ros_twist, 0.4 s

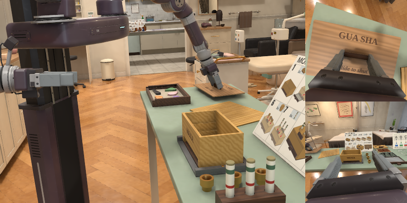R 202 -336 279, 87 49 -7, 49 -86 13, 94. L 383 644 44, 32 21 -92, 56 -83 0, 69. Base. Camera 684 -996 430, -36 89 -27, 93 36 -5

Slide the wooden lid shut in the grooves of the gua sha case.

right_twist: {linear: {x: 0.000, y: 0.000, z: 0.000}, angular: {x: 0.00, y: 0.00, z: 0.00}}
right_gripper: {position: 0.094}
left_twist: {linear: {x: -0.111, y: -0.040, z: 0.123}, angular: {x: 0.01, y: 0.00, z: -0.54}}
left_gripper: {position: 0.059}
cmd_vel: {linear: {x: 0.000, y: 0.000}, angular: {z: 0.000}}
